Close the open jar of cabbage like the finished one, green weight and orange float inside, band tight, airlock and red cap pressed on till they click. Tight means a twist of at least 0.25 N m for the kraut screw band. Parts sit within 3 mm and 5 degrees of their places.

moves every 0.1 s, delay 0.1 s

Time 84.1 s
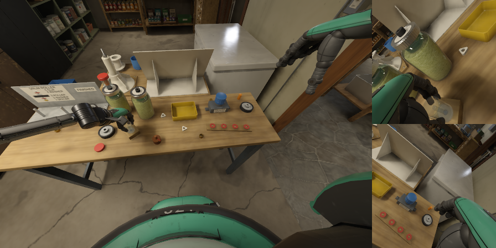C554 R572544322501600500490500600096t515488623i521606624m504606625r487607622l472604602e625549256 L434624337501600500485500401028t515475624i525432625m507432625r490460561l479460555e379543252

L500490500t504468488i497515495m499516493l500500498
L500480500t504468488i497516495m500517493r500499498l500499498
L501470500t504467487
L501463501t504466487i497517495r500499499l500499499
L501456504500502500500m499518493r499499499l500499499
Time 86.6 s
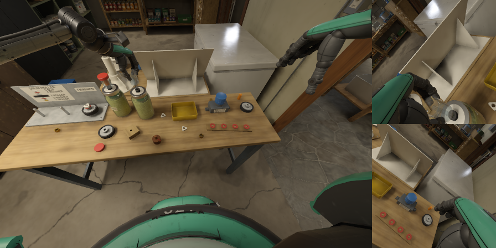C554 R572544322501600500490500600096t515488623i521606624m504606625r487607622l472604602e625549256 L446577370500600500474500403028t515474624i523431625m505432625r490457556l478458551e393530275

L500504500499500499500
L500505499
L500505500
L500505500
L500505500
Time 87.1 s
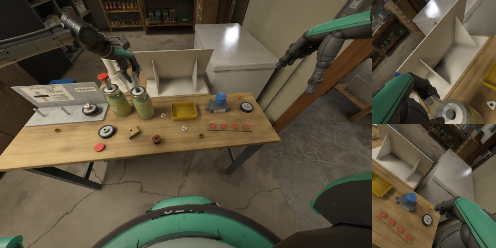C554 R572544322501600500490500600096t515488623i521606624m504606625r487607622l472604602e625549256 L446580370501600499474499403028t515474624i523431625m505432625r490457556l478458551e393531275

L500505499
L500505500
L500505500
L500505499
L500504499
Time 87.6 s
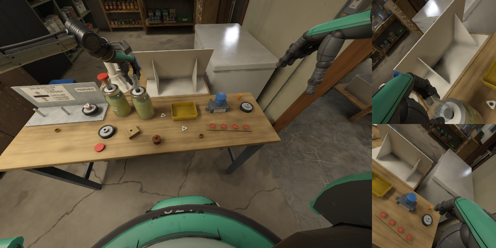C554 R572544322501600500490500600096t515488623i521606624m504606625r487607622l472604602e625549256 L447583370501600499474499403028t515474624i523431625m505432625r490457556l478458551e393532275

L500504500
L500505500
hold
hold
hold
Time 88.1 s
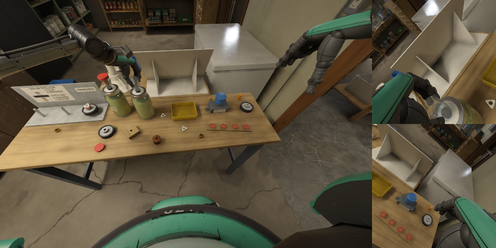C554 R572544322501600500490500600096t515488623i521606624m504606625r487607622l472604602e625549256 L447585370501600499474499403028t515474624i523431625m505432625r490457556l478458551e393533275

L500502500t504457479i498524491m500523489
L500504500t505455478i497525491m500524489
L500507500
L500509500
L499511500t507455477
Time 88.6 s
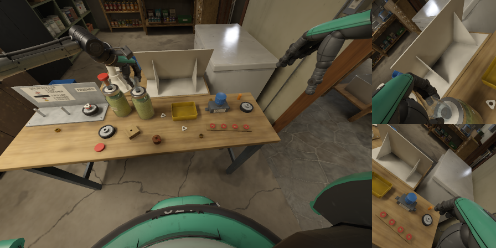C554 R572544322501600500490500600096t515488623i521606624m504606625r487607622l472604602e625549256 L447585370501600500474500403027t513474624i523432625m505432625r490457556l478458551e393534276

L499514500
L499516500
L499518500
L499520500
L499522500
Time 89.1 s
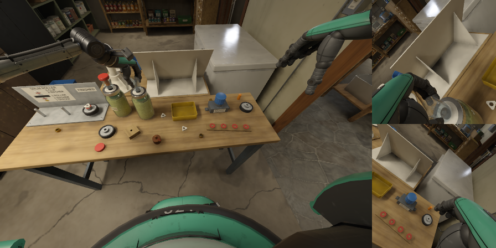C554 R572544322501600500490500600096t515488623i521606624m504606625r487607622l472604602e625549257 L447586371502600501474501403027t513475624i522433625m505432625r490457556l478458551e393534276

hold
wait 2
L498518500
L498514500
L499510500
L499506500
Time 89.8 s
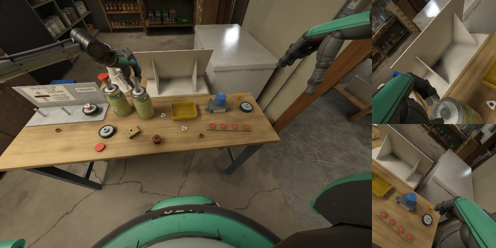C554 R572544322501600500490500600096t515488623i521606624m504606625r487607622l472604602e625549256 L447586371501600500474501403027t513475624i522433625m505433624r490457556l478458551e393534276

L499503500
L499500500
L499499500
hold
hold
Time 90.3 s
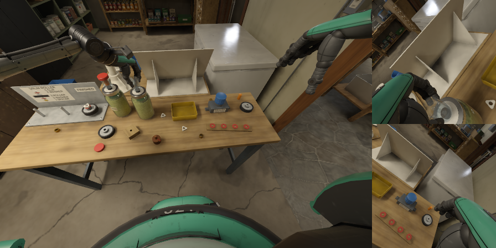C554 R572544322501600500490500600096t515488623i521606624m504606625r487607622l472604602e625549256 L447585370501600499474499403028t513475624i522433625m505432625r490457556l478458551e393534275

Lt503474492i499512497m501512496
L500499500t500501500i500501500m500501500
Li500499500m500499500
Lt500501500i499499500m499499500
Lt500501500i499498500m500498500
Lt500501500i499497500m500498500
Lt501508500i500491500m501491500r500501504l500501503
Lt501506500i501491500m501492500
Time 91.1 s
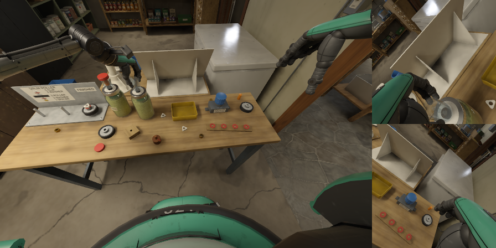C554 R572544322501600500490500600096t515488623i521606624m504606625r487607622l472604602e625549256 L447585370501600499474499403035t513479624i522428625m505429625r490457556l478458551e393534275

Lt501504500i501495500m501496500r500502507l501502506
Lt501500500i501501500l500501504
Rr500498500 Lt501499500r500499503l500500503
Ri501500500m501500500r500475500l501490505 Lr500500502l500500502
Ri502500500m502500500r501445484l504460505 Lr500500502
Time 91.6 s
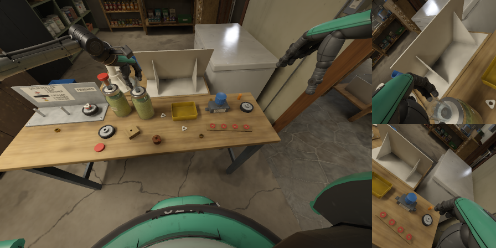C554 R572544322501600500490500600096t515488623i521606624m504606625r487605622l472604602e625549256 L447585370501600499474499403045t515483624i523423625m506423625r490458563l478460557e393534275

Ri502500500r502441459l507438483
Rr502462446l506448457 Lr500501501l501500501
Rr501487462l503476456 Lr500501501
Rl500497473
Rr501500496l500500493 Ll500501501
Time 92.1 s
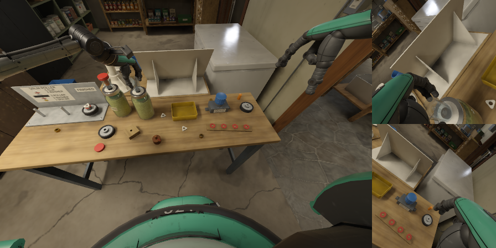C554 R572544322501600500490500600096t515488623i523606624m506606625r489540570l479538570e625549256 L447585370501600499474499403045t515483624i523424625m506423625r490460566l479460559e393534275

R500501502t500503501i501494501m500497500l501501496 L500498500
R502507509t500509501i501488501m500491500 L500489500e500492500
R504514517t500511501i500486501m500488500 L499479499
R507523527500502500500t500511500i500488500m500488500 L495473497
R508529535500503500500t500512500i500489500m500488500 L487473492500499500500
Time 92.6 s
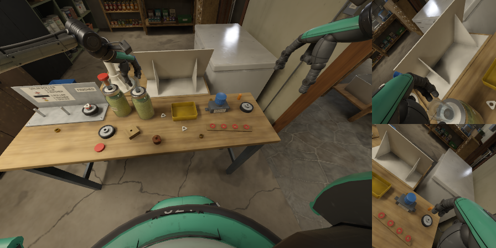C554 R573549327501600500491500600082t515498624i524592626m506596625r490540566l479539560e625550256 L446579370501600499474499403045t515483624i523424625m506423625r490460566l479461560e393531275

R509532539501504500500t500512500i500489500m500488500 L472479485500495500500
R510533540501505500500t500514500i500489500m501488500 L459486478500491500500
R509534541501505500500t500512500i500488500m501488500 L453490474500489500500
R509534541501504499500t500511500i500488500m500488500 L451493473500488500500
R509535541501504499500t500510500i500494500m500488500 L452496474500488500500e482499465
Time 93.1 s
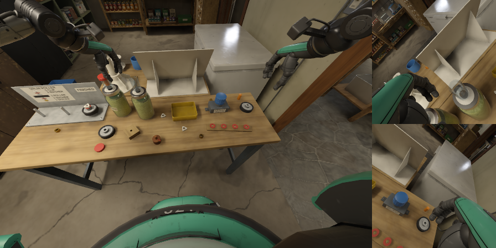C554 R578565346500600499498501600048t515515624i524576626m507579625r491540566l479539560e624551260 L430571361501600500485500401045t515483624i523424625m506423625r490460566l479461560e384529263

R509535542501505500500t500508500i500495500m500495500 L452498474499487501500e485498465
R509535541501505500500t500503500m500496500 L452500474499487501500
R509535540502504499500t500503500 L453501474500488500500
R509536540502504499500t500506499i499496499m500495499r500500499l500500499 L454504474500488500500
R509535540501505500500t500502500i500500499m500499500l500499500 L458506477500489501500
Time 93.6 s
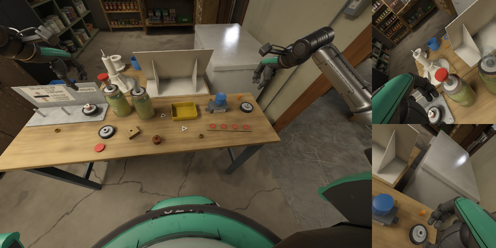C554 R583586371500600499506501600028t515525624i524567626m506568625r491540566l479539560e611564273 L401570346501600500511500401045t515483624i523424625m506423625r490460566l479461560e375530239

R509536540501505500500i500501500 L468509483499493501500
R509537539501505499500 L480511490499497500500
R509538538501505499500 L491507496
R509538537502504499500r500500501
R508538534502504500500
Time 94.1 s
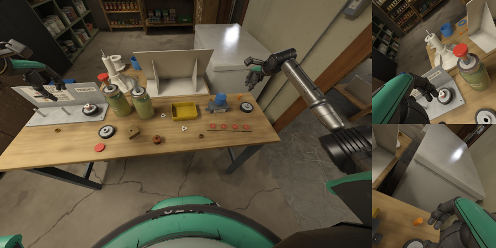C554 R588606392500600498515502599026t515527624i524568625m506567625r491540566l479539560e597568286 L389574339500600500520500402045t515483624i523424625m506423625r490460566l479461560e374531232

R507536529501504500500
R505530520501503499500
R503522512
R501512505
L500499499
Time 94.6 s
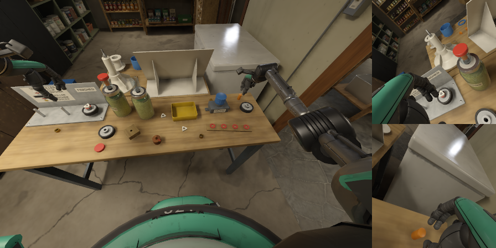C554 R590623403500600499519501598026t515527624i524568625m506567625r491540566l479539560e584565295 L389574339500600500520500402045t515483624i523424625m506423625r490460566l479461560e374531232

R500500500
hold
R500501501
R497506501501500501500
R495511501
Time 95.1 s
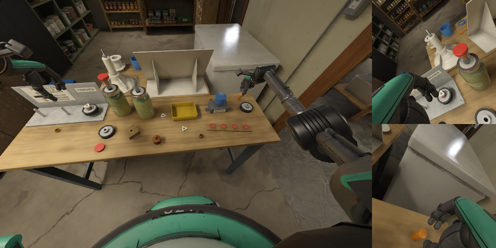C554 R590624404500600500519500598026t515527624i524568625m506567625r491540566l479539560e584566296 L389574339500600500520500402045t515483624i523424625m506423625r490460566l479461560e374531232

R497516500
R499515500
R500509500
hold
hold
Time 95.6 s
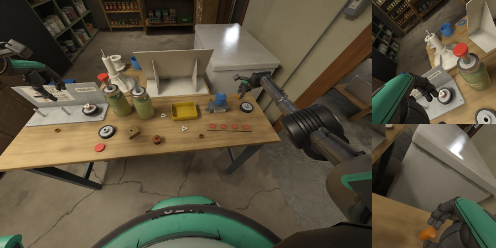C554 R589630404499600500519500598026t515527624i524568625m506567625r491540566l479539560e581566297 L389574339500600500520500402045t515483624i523424625m506423625r490460566l479461560e374531232

Rt500503500i500496500m500496500
R500500500t500505500i500495500m500495500
Rt500505500i500495500m500495500
Rt500504500i500494500m500495500
Rt500504500i500495500m500495500
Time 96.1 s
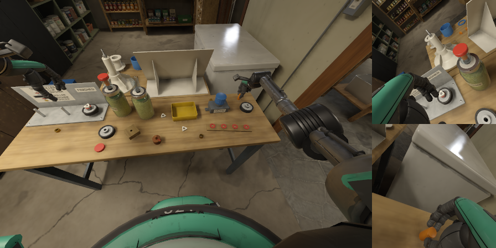C554 R588630404499600500519500598016t515531624i524563626m506562625r491540566l479539560e580566297 L389574339500600500520500402045t515483624i523424625m506423625r490460566l479461560e374531232

Rt500504500i500494500m500495500
Rt500499500i500499500m500494500
Rt500504499i499497499m500498499r499500499
Rt501509497i499496498m500498498r499500498l500501498
Rt501513496i499495498m500498497r500500497l501500497
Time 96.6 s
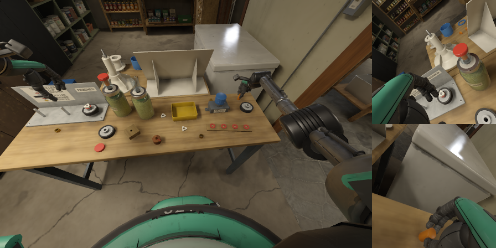C554 R588630404499600500519500598012t515532625i524559626m507558626r490540566l479539559e580566297 L389574339500600500520500402045t515483624i523424625m506423625r490460566l479461560e374531232

Rt501510497i499496498m500497498r500500497l501500497
Rr500500497l501500497
Rr500500497
Ri499495499r500500497l500500498
Rr500500497l500500498
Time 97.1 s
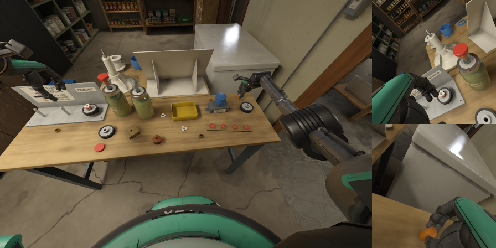C554 R588630404499600500519500598011t515533624i524560625m507559625r490540561l479539555e580566297 L389574339500600500520500402045t515483624i523424625m506423625r490460566l479461560e374531232

R500497500l500501498
R499488499i499494498m499495498r500501497l500501498
R497477499500499500500t501509497l500501498
R491466498500497500500
R484458496500494500500t501510497r500501499l500501499
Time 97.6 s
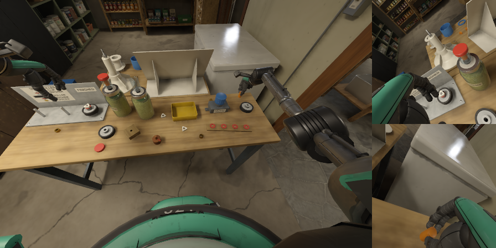C554 R587621404499600501517500599010t515533624i524559625m506558625r490541557l479540552e585566295 L389574339500600500520500402045t515483624i523424625m506423625r490460566l479461560e374531232

R477456494499491500500t501511497e516496495
R470458492499489500500i499494498r499501499l500501499e512495497
R463461491499489501500r499501499e506496499
R459464491500489501500t501511497
R457468490500489500500
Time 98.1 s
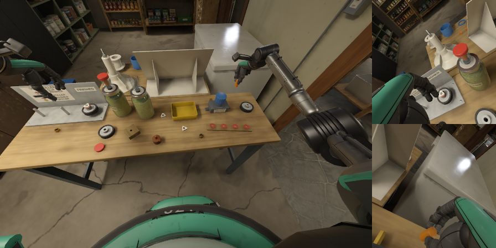C554 R570599399500600501498499600010t515533624i524559625m506558625r490542556l478542551e590565293 L389574339500600500520500402045t515483624i523424625m506423625r490460566l479461560e374531232

R455469489499489500500
R453472489499489500500
R452475489499488501500
R452477489500488501500
R451478488500489500500
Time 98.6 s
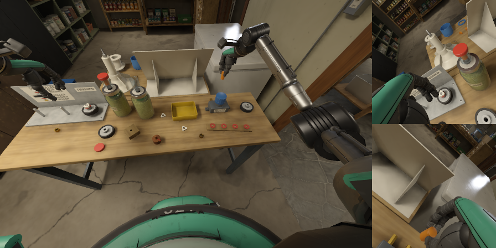C554 R545584393500600501477499597010t515533624i524559625m506558625r490542556l478542551e585563296 L389574339500600500520500402045t515483624i523424625m506423625r490460566l479461560e374531232

R451480488499489500500
R451481488499489500500
R450482488500489500500
R450483488500489501500
R450484488500489501500e478490509
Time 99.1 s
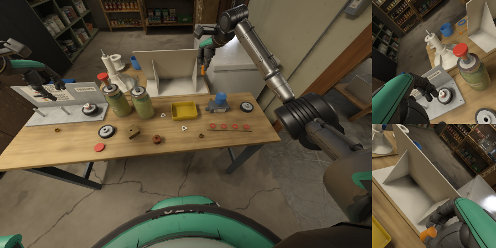C554 R518574387500600500457500590010t515533624i524559625m506558625r490542556l478542551e573560302 L389574339500600500520500402045t515483624i523424625m506423625r490460566l479461560e374531232

R449486488500489500500
R449486488500490500500
R449488487500490500500
R449489487500489500500
R449490488500489500500
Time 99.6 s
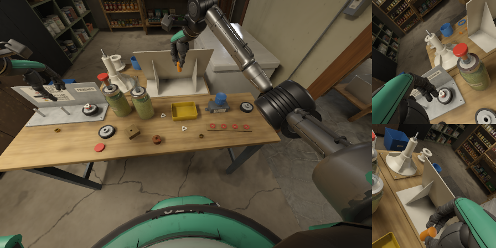C554 R490567380500600500440500580010t515533624i524559625m506558625r490542556l478542551e558554306 L389574339500600500520500402045t515483624i523424625m506423625r490460566l479461560e374531232

R448491488500489501500
R448492487501489501500
R448494487501489500500e470481500
R449496488500490500500e472473500
R451500489500490501500e472471498
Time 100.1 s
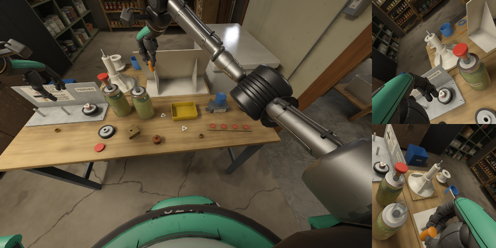C554 R464564374501600500426500567010t515533624i524559625m506558625r490542556l478542551e543547307 L389574339500600500520500402045t515483624i523424625m506423625r490460566l479461560e374531232

R456504490500491501500e473475495
R468508493501494500500e479483494
R481511496e487493496
R491507498
R498503500500500501500
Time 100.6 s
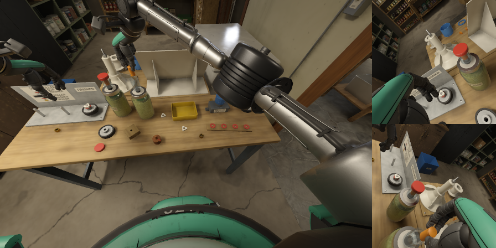C554 R446568369501600500418501558010t515533624i524559625m506558625r490542556l478542551e530536304 L389574339500600500520500402045t515483624i523424625m506423625r490460566l479461560e374531232

hold
R501499500
hold
R501502500499500501500
R501504500e504500501
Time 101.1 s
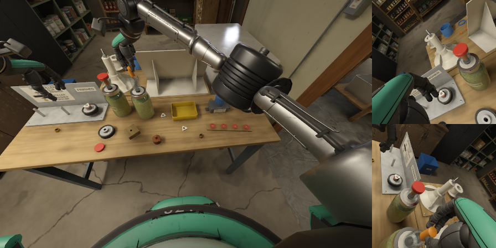C554 R446568369500600500418500558010t515533624i524559625m506558625r490542556l478542551e530537304 L389574339500600500520500402045t515483624i523424625m506423625r490460566l479461560e374531232

R501505500499500501500e504499501
R501504500499500502500e504500502
R501504500e504500502
R501505500499500501500e503500501
R500504500e502500500
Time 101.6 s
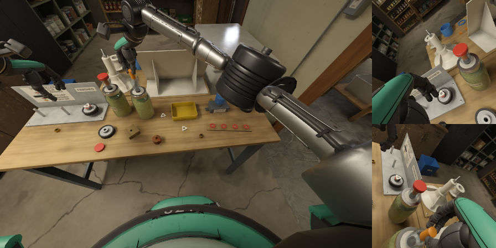C554 R446571369497600498418499558010t515533624i524559625m506558625r490542556l478542551e532536305 L389574339500600500520500402045t515483624i523424625m506423625r490460566l479461560e374531232

R500504500e502499500
R501505500e502499501
R501504500e502499501
R500504500e502499500
R500504500e502499500
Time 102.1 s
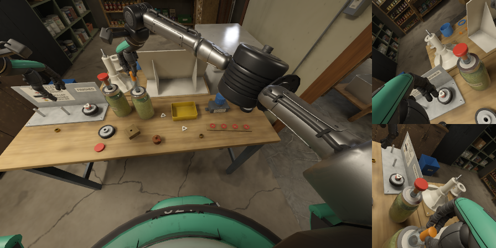C554 R446573369497600498418499558010t515533624i524559625m506558625r490542556l478542551e533536305 L389574339500600500520500402045t515483624i523424625m506423625r490460566l479461560e374531232

R501505500e502499501
R500504499e502499501
R500504499e501498501
R500504500t500508498i499495498m500497499r500501500
Rt500502500i500499500m500499500
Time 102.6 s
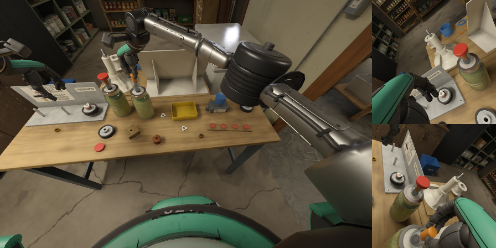C554 R446576369497600498418499558010t515533624i524559625m506558625r490542556l478542551e534535306 L389574339500600500520500402045t515483624i523424625m506423625r490460566l479461560e374531232

Rt500499500i500501500m500501500r500499500
Ri500502500m500501500r500499500
Rt500498500i500502500m500502500
Rt500498500i500503500m500503500
Rt500496500i500504500m500504500
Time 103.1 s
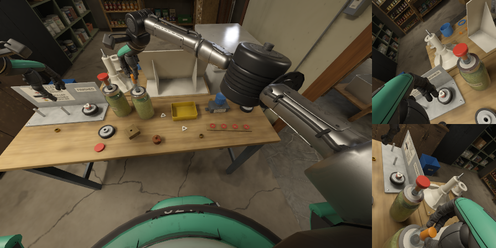C554 R446576369497600498418499558016t514531624i524562626m506561625r490541556l478542551e534535306 L389574339500600500520500402045t515483624i523424625m506423625r490460566l479461560e374531232

Rt500498500m500504500r500500502l500499501
Rm500503500r500500504l500499503
Rr500499503l501498504
Rr500499506l501499505
Rt501500500l501499503
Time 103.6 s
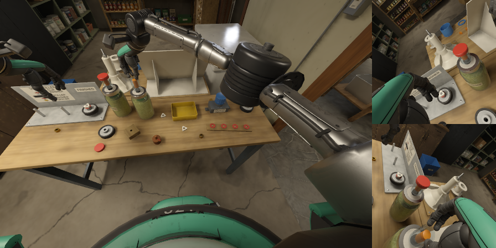C554 R446576369497600498418499558022t514528624i524565626m506565625r490540561l478539555e534535306 L389574339500600500520500402045t515483624i523424625m506423625r490460566l479461560e374531232

Rr500500504
Rr500500502l500500502
Rr500500502
R502498499r500500502 L501502499t500503500i500496500m501497500
R507493498l500500502 L502509496t500504500m501496500
R515488496500501500500e523493507 L504517491500501500500
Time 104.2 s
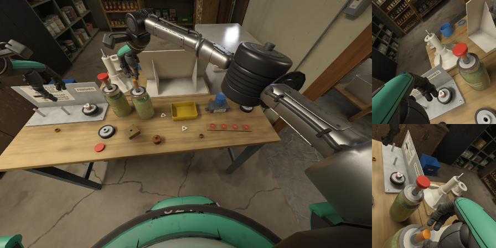C554 R447575369497600498418499558022t515529624i524565626m506565625r490540566l478539559e536535306 L389576338500600500520500402049t515485624i523421625m506421625r490460566l479461560e374532231

R530489493500503500500l501500501e541494510 L507527486500505500500
R542493490499505500500e554498508 L509535483500509500500
R549496488499507500500e558499504 L511540481500512500500
R552498487499508499500 L511543480500514500500
R553499487499509499500 L510544480500515500500
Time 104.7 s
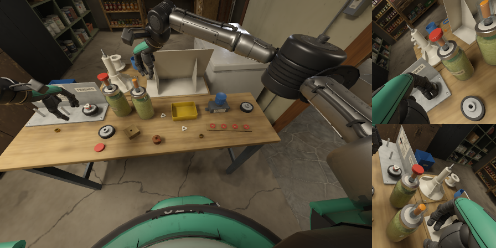C554 R469571364497600499425499566022t515528624i524565626m506565625r490540566l479539559e563533309 L394595329500600500503500400052t515487624i523420625m507419625r490460566l479461560e373533223

R552500487499509499500 L510545481500514500500
R552501487500509499500 L510545481500514500500
R552501487500509499500e547498484 L509544482500514500500
R552501488499508499500e545497481 L508542483500514500500
R552501488499508499500 L507539486500512499500
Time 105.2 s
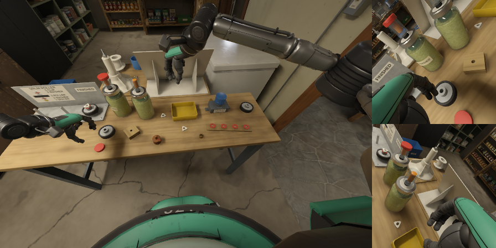C554 R497571357498600500437499578022t515529624i524565626m506565625r490540566l479539559e590533302 L399619319500600500476500403052t515487624i523420625m507419625r490460566l479461560e373535222

R550502488499508499500 L505531490500507499500
R546502490500508499500 L503521494500503500500
R537502492500505499500 L501511497
R525501494499502499500
R512500497
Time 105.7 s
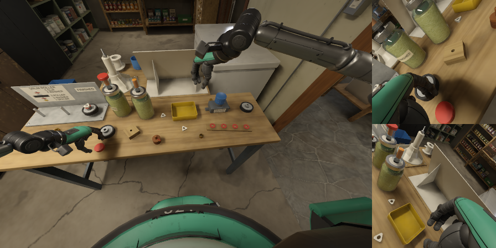C554 R518572352499600500446499584022t515528624i524565626m506565625r490540566l479539559e606534290 L401629316500600500469500405052t515487624i523420625m507419625r490460566l479461560e373536225

hold
R500500501
hold
hold
hold
L500501500
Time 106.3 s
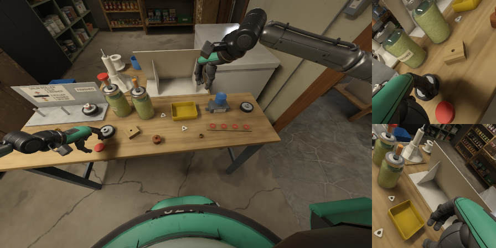C554 R519572352500600500446500584022t515529624i524565626m506565625r490540566l479539559e607534290 L401629316500600500469500405052t515487624i523420625m507419625r490460566l479461560e373536224

L500503500
L501505500
L501505500
L500505500
L500504500500501500500
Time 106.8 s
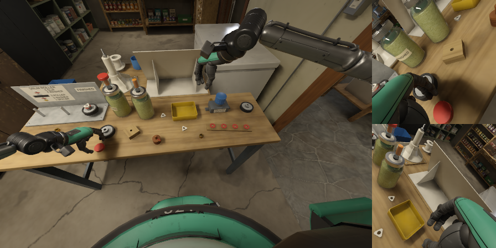C554 R519572352500600500446500584022t515529624i524565626m506565625r490540566l479539559e607534290 L401632316501600499469500405052t515487624i523420625m507419625r490460566l479461560e373537226

L500504500
L500505500
L500505500
L500504500
L500504500
